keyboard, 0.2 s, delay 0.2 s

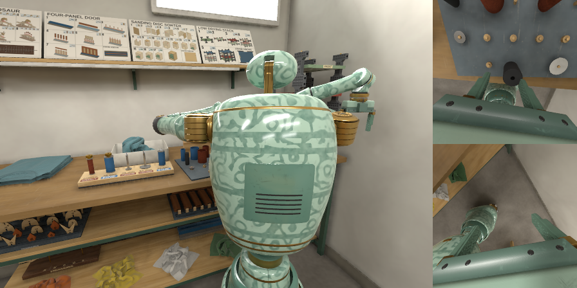R 611 178 915, 0 100 0, 100 0 -7, 110. L 12 319 1067, -1 100 0, 97 1 22, 62. Base. Camera 445, 0 26 97, 100 1 0

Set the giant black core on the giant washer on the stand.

L> d4 f2
